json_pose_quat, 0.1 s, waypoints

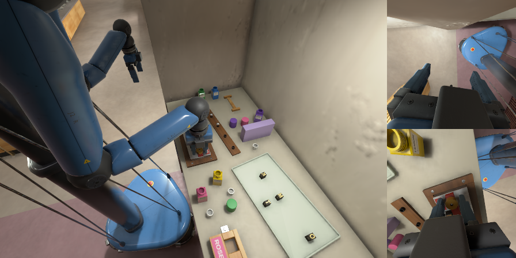R 312 -205 47, 0 0 -100, -88 48 0, 36. L 299 329 143, 1 1 -100, -56 -83 -1, 94. Base. Camera 92 -536 629, 34 57 -75, 82 -57 -6
{"right": {"position": [0.312, -0.205, 0.047], "rotation": [0.002, -0.508, 0.861, 0.001], "gripper": 0.036}, "left": {"position": [0.299, 0.329, 0.143], "rotation": [0.005, -0.955, 0.295, -0.005], "gripper": 0.094}, "base": [0.000, 0.000, 0.000]}

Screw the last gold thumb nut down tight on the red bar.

{"right": {"position": [0.312, -0.205, 0.077], "rotation": [0.002, -0.509, 0.861, 0.001]}, "left": {"position": [0.300, 0.329, 0.143], "rotation": [0.006, -0.956, 0.295, -0.004]}, "base": [0.001, 0.000, 0.000]}
